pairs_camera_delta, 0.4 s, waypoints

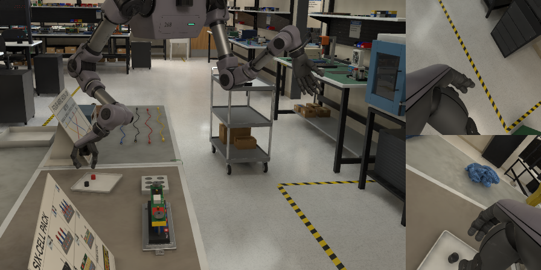R -440 112 1627, -2 96 28, -99 -5 11, 40, tips 15 19 124, 23 74 126, 5 74 125, -11 40 66, -27 37 60. L 464 -210 1726, 52 75 -42, -12 -42 -90, 96, tips 15 12 123, 26 -105 124, 5 -106 125, -16 -106 122, -40 -102 103. Base. Camera 672, 2 -96 -29

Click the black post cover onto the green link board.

R: position x=-1 y=+41 z=+14 rotation rx=+0.8 ry=+1.1 rz=+0.1 grip=-1 thumb thumb_x=+0 thumb_y=+0 thumb_z=+0 index index_x=+0 index_y=-1 index_z=+0 middle middle_x=+0 middle_y=+0 middle_z=+0 ring ring_x=+0 ring_y=+0 ring_z=+0 little little_x=+0 little_y=+0 little_z=+0 | L: position x=+1 y=-1 z=+0 rotation rx=+0.0 ry=+0.0 rz=-0.1 thumb thumb_x=+0 thumb_y=+0 thumb_z=+0 | base forward=+0 left=+0 turn_left=+0.0
